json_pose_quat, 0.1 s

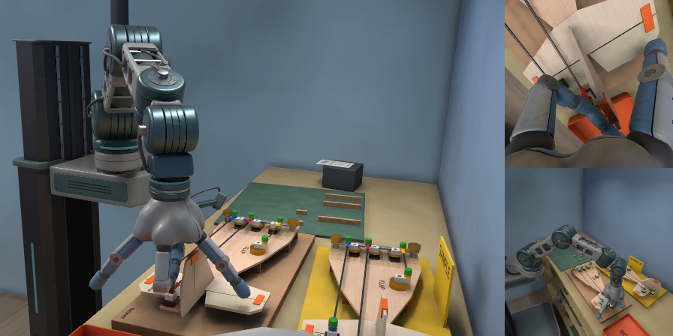R 485 -493 870, 0 -1 -100, 32 -95 1, 0, tips 0 -7 125, 116 0 145, 0 7 125, -118 0 143. Base. Camera 848 -1126 1254, -34 91 -24, 93 35 4
{"arm": {"position": [0.485, -0.493, 0.870], "rotation": [0.003, 0.987, 0.160, 0.001], "gripper": 0.000, "thumb": [0.000, -0.007, 0.125], "index": [0.116, 0.000, 0.145], "middle": [0.000, 0.007, 0.125], "ring": [-0.118, 0.000, 0.143]}, "base": [0.000, 0.000, 0.000]}

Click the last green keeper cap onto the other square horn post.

{"arm": {"position": [0.485, -0.493, 0.856], "rotation": [0.001, 0.987, 0.160, -0.001], "thumb": [0.000, -0.004, 0.124], "index": [0.109, 0.000, 0.150], "middle": [0.000, 0.002, 0.123], "ring": [-0.111, 0.000, 0.148]}, "base": [0.000, 0.000, 0.001]}
